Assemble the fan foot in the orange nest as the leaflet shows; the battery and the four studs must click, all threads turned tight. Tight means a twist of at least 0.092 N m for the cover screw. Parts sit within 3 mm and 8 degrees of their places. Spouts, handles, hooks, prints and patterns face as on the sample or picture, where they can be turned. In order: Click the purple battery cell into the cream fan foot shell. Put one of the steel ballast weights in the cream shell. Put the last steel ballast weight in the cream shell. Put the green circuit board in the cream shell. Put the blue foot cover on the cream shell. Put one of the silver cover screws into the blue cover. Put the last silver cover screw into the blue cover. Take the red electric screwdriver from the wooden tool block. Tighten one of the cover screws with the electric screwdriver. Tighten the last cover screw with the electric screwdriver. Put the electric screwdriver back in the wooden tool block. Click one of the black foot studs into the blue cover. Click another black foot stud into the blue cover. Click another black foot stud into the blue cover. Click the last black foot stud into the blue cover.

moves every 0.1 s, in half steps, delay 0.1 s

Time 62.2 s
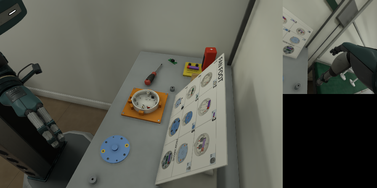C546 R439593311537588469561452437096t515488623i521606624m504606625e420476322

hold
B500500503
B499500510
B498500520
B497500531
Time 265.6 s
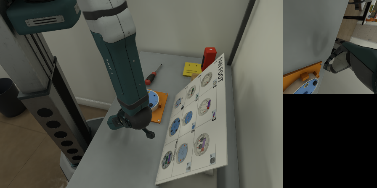C546 R472644356513559580405530493004t516532625i516558626m507544564e470520346

R478526451516534550500
R482530459514528543500
R488532474511516527500
R495532488505508512500
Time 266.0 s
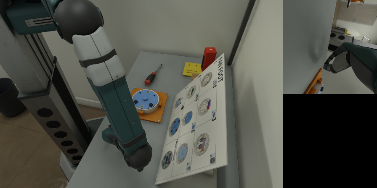C546 R468649348512554583401500515004t516532625i516558626m507544564e462545345

R498522496
Rt501507498i501494498
Rt501505499i500495499m500500501
Rm500500502
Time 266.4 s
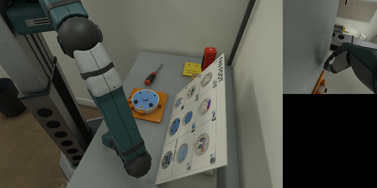C546 R468652347512554583401498516004t516532625i516559626m507544564e460550347

Rm500500503
Rt500505499
hold
R502500501
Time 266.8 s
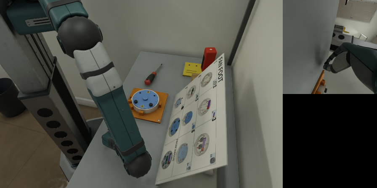C546 R468652347512554583401499516005t516532625i516559626m507544567e460550347

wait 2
R500500500500500500500
hold
R500502500
R500508500
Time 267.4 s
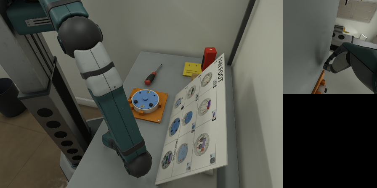C546 R468652347512554583401499515005t516532625i516559626m507544567e461550347

R500510500
R500510500
R500508500
R498506499
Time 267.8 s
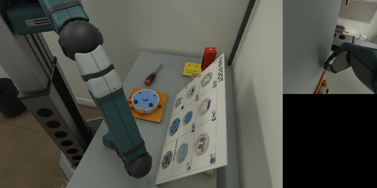C546 R468654347512554583401499515005t516532625i516559626m507544567e460553348

hold
R500502497
R500502497
hold
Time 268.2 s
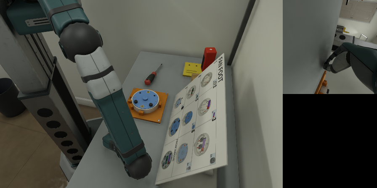C546 R468655347512554583401499516005t516532625i516559626m507544567e459555348

hold
hold
Rt500503499i500497499
Rt501500500i500500501
Rt500498500i500502500
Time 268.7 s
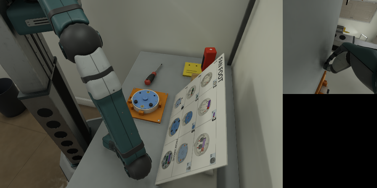C546 R468655347513554583401499516005t515532625i516559626m507544567e459555348

Rt500496500i499504500
Rt500494500i500507499m500500502
Rt500496500m500499503
Rt500500499i500503499m500499504
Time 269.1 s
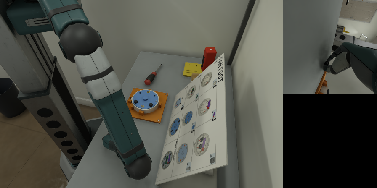C546 R468655347513554583401499516012t515527625i515564626m507544569e459555348

Rt500502500m500499504
Rm500500502
Rm500500502
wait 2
R500482500500500500500
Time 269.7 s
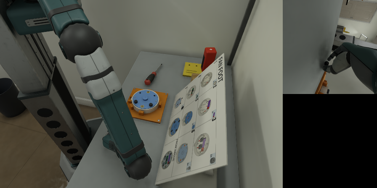C546 R468655347512554583401499516011t516528625i515566625m507543573e459555348

R500464500500498497500m500500501
R500458500498492477500
R499464502494484457500
R500476503492476444500
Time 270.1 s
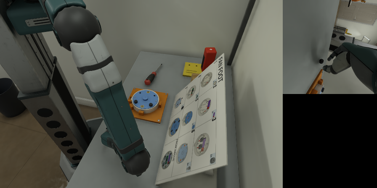C546 R468649347515553583401509512011t516528625i515566625m507543574e461544345

R500486503488468439500
R503492503487462437500
R503494503484458440500
R503496503483454445500
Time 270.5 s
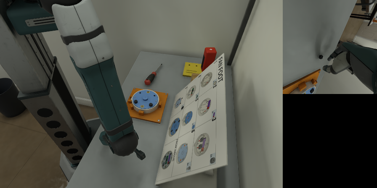C546 R468646347518552583418554484011t516528625i515566625m507543574e462518340

R503494503481452448500
R506492502478448451500
R506492502478446454500
R505494504477444458500
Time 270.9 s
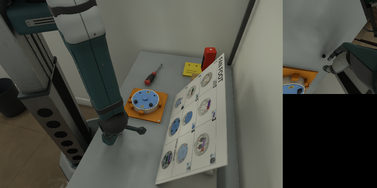C546 R469645348508559580453574451011t516528625i515566625m507543574e462506341

R505496504475442461500
R505496504472440464500
R505496504470440467500
R503498505469440472500
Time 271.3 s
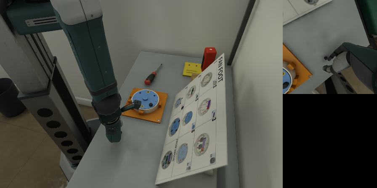C546 R469644348494571570493570429011t516528625i515566625m507543574e463500343

R502500507468438476500
R502502507465438479500
R502502507463438482500
R502504510460440485500
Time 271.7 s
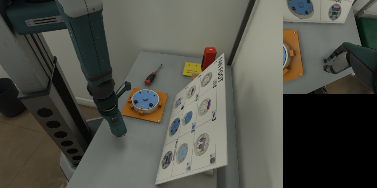C546 R469645348481587546537549421011t516528625i515566625m507543574e464497345

R502506510459440487500
R502508510456440490500
R502508510454442493500
R501508511453444495500
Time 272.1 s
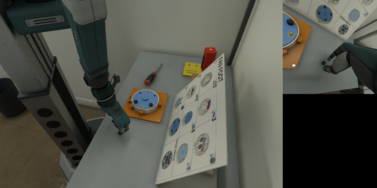C546 R469647349477597503576520438011t516528625i515566625m507543574e469503347

R500508513450444498500
R498510512446446500500
R498512512445450501500
R500512510449458502500
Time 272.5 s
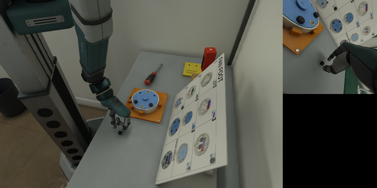C546 R469648350485590460594502467011t516528625i515566625m507543574e473518348

R499510507453464503500
R499506504465474502500
R500504503476484501500
R499502502489492501500
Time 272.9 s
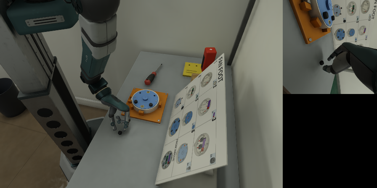C546 R469649350493578438599498485011t516528625i515566625m507543574e474529350

R500502500
hold
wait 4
R498508499
R498516499
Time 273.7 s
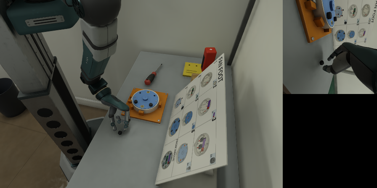C546 R469650350494576435599498488011t516528625i515566625m507543574e474532351

R498520499498500499500
R498518499
R498516499
R500512500
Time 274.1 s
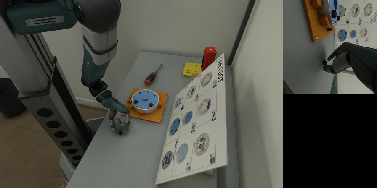C546 R469653349494575434599497487011t516528625i515566625m507543574e474535351

R500508500
hold
hold
Rt500506499i500496500
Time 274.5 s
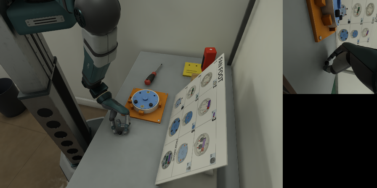C546 R469655349494575434599497487011t515529625i515566625m507543574e473537351

hold
Rt500506500i500496500
Rt500504500i500495500
Rt500499500i500499500
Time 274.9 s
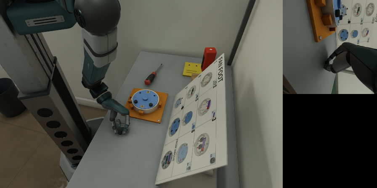C546 R469655349494575434599497487004t515534624i515562625m507543574e473537351

Rt501503499i501496499m500500499
Rt501507497i501493497m500500497
hold
Rt501508498i501493498m500500497
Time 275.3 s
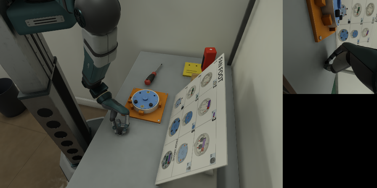C546 R469655349494575434599497487003t515534624i516561625m507543572e473537351

Rm500500497
Rm500500497
Rm500500497
hold
R500490500501500498500m500500497
R502472501501502498500
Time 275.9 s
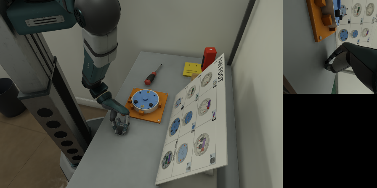C546 R469655349494575434599497487003t515534624i516561625m507543568e473537351

R505458512509506489500m500500497
R513452531522516477500
R519456546533524463500m500501498
R524466556540530455500
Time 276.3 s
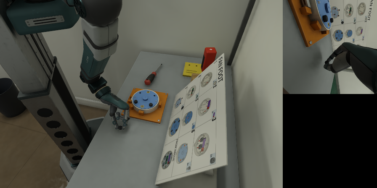C546 R470648353497580440598490482003t515535624i516561625m507544565e476531352

R524474559545532452500
R524480562548530451500
R526482563551530454500
R526486563552528455500
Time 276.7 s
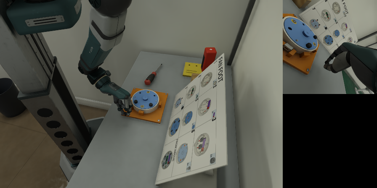C546 R476642367518594471582469452003t515535624i516561625m507545564e483530360

R526490560554528456500
R524494562556526458500
R525496564557524459500
R525498564559522460500
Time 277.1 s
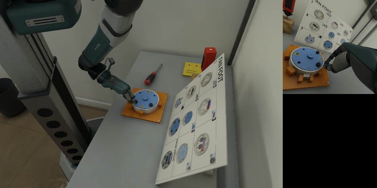C546 R482639381544590501560471426003t515535624i516561625m507545564e489535371

R523504560558520465500
R524510553553516471500
R518518541543512479500
R510526526527506489500
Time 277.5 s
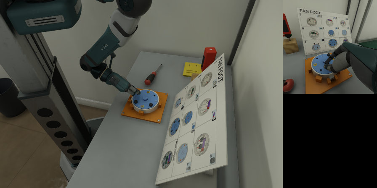C546 R487640392563574524546489412003t515535624i516561625m507545564e493540380

R505524512512504495500
R502512504
R500504500501500498500
hold
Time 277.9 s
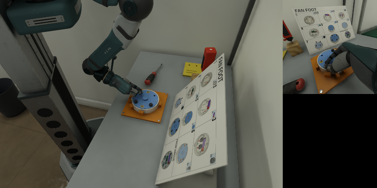C546 R489643396568567531543498410003t515535624i516561625m507545564e493545385

R500500500
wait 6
R497500500
hold
hold
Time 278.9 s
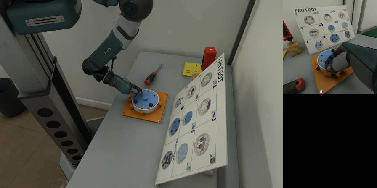C546 R489644396568566531543498410003t515535624i516561625m507545564e493545385

hold
R500504500503502503500
R500508500505502504500
R501508498505502504500
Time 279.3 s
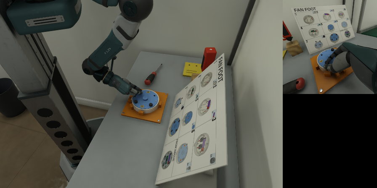C546 R488644396567567531542500409003t515535624i516561625m507545564e493544385

R500506500
R500504500
hold
R500502500t501506498i501494498m500500499
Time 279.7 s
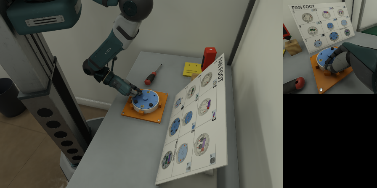C546 R488645396567567532542501409003t515534624i516561625m507545564e493545385

Rt500505499i500495499
Ri500496499m499500501
R500502500i500495499
Rt501507498
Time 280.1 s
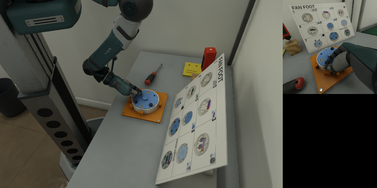C546 R488645396567567532542501409004t515534624i516561625m506544564e493545385

Rt501508497i501494498
R500500500m500500499
hold
Ri501493498
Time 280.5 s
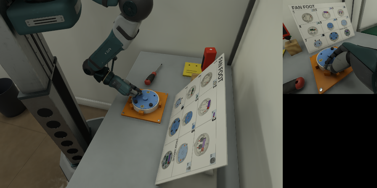C546 R488645396567567532542501409003t515534624i516561625m506544563e493545385

Rm500501499
Rt501506499i501494499
Rt500503499i500498499m501500500
Rt500499500i500501500m500499501
R500502500t500498500i500503500
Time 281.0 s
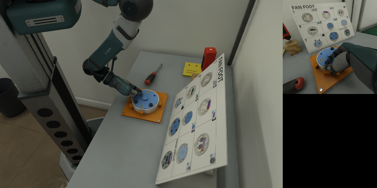C546 R488645396567567532542501409004t515534624i516562625m507545563e493544385

Rt500498500i500502500
hold
hold
hold
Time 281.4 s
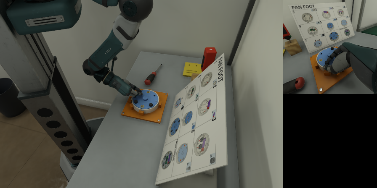C546 R488645396567567532542501409006t515532624i516562625m506544564e493545385

Ri499502500
hold
hold
hold
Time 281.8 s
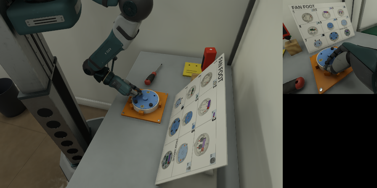C546 R488645396567567532542501409007t515532624i516563625m506544564e493545385

Ri499502501
R500494500t500498500i499504501
R500476500i499505501
R503464500493494505500t500504500i500497500m500499511
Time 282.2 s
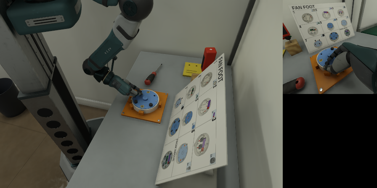C546 R488643396567567532542501409009t515531624i515566625m506544564e494543385

R504470501480482518500t500504500
R506482502470472527500i500494500
R509490502463464532500t500503500i500495500
R510496503462460534500t500503500i501495500
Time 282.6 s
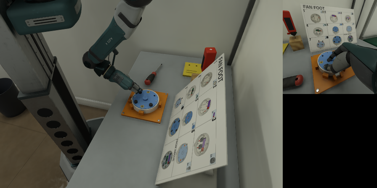C546 R489640396553580529554494416003t515534624i515561626m506543574e496534384

R509498505464456535500i501494500
R509498505465456533500t500503500i501494500
R509500505466454532500t500503500i500494500
R508502506469454529500t500503500i500495499
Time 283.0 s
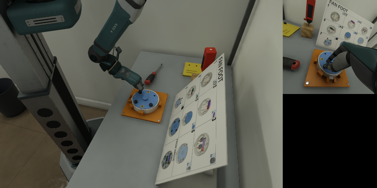C546 R490640397521596516582491443000t515538624i516554626m506543575e498518387

R508502506471454528500t500503500
R506500505475460524500t500504500
R505500504483470517500t500504500i500499500
R503502503490482510500t500503499i501496499m500500499
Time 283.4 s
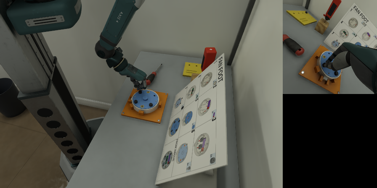C546 R490640397502600502595498470000t515540625i516553626m506543575e499510390

R502504501496492505500t500504498i501494498m500500497
R502506501
R500506500m500500497
R500508500500500500500i501495499m500500497
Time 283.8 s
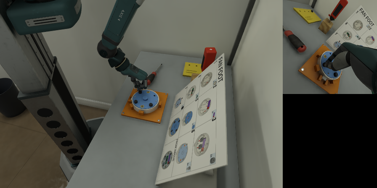C546 R490641397500600500596500473000t515540624i517551625m506543572e499510391

R500510500m500500497
R500510500
R500512500t501507498i501492497
R500516500m500500501
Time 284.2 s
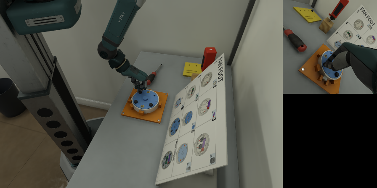C546 R490643397501600500596499473000t515540624i517551626m506543569e499511390

R499520502
R497524500
Rm500500501
R500518500
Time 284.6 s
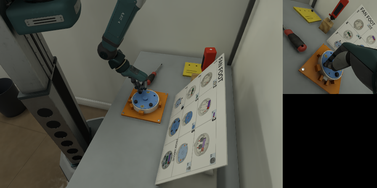C546 R490643397501600500596499473000t515540624i517551626m506543570e499511390

R500508500
R500502500
hold
R497502500
